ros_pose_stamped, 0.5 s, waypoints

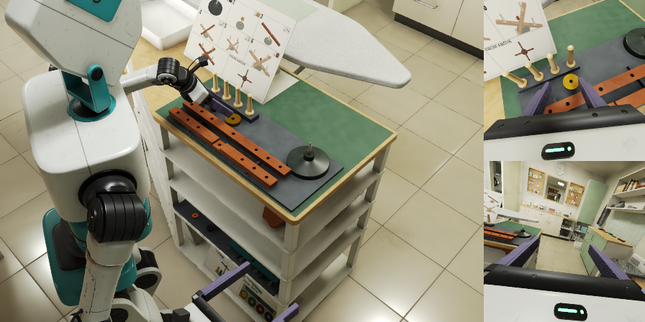R 286 -431 231, 95 30 -7, 31 -94 12, 128. L 473 297 74, 64 5 -77, 9 -100 1, 70. Base. Camera 42 -877 1143, 27 63 -73, 92 -39 0
right_pose: {position: {x: 0.2864, y: -0.4311, z: 0.2313}, orientation: {x: -0.714, y: -0.158, z: -0.679, w: 0.063}}
right_gripper: {position: 0.1280}
left_pose: {position: {x: 0.4735, y: 0.2970, z: 0.0741}, orientation: {x: -0.939, y: -0.046, z: -0.340, w: 0.009}}
left_gripper: {position: 0.0703}
base: {forward: 0.0000, left: 0.0000, turn_left: 0.000}

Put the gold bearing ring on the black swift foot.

right_pose: {position: {x: 0.2862, y: -0.4309, z: 0.2314}, orientation: {x: -0.714, y: -0.158, z: -0.679, w: 0.063}}
left_pose: {position: {x: 0.4729, y: 0.2775, z: 0.0716}, orientation: {x: -0.950, y: -0.074, z: -0.303, w: 0.026}}
base: {forward: -0.0002, left: 0.0000, turn_left: 0.000}
